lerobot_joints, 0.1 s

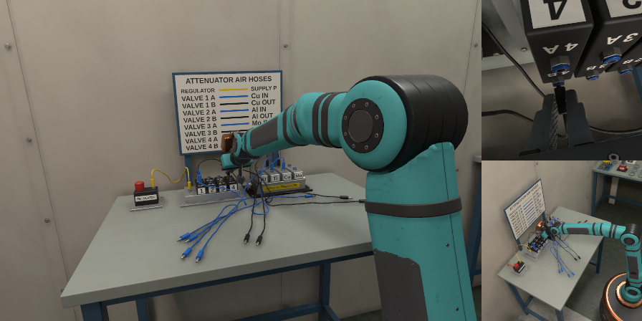R joints -4 10 97 9 17 -10, 927 64 93, 82 10 -56, -12 99 0, 11. Camera -80 308 380, 93 -27 -24, -29 -96 -4
{"j1.pos": -3.6, "j2.pos": 9.7, "j3.pos": 97.4, "j4.pos": 8.9, "j5.pos": 17.1, "j6.pos": -10.1, "grip.pos": 10}

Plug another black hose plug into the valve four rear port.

{"j1.pos": -3.6, "j2.pos": 10.2, "j3.pos": 97.4, "j4.pos": 8.2, "j5.pos": 17.9, "j6.pos": -9.4, "grip.pos": 0}
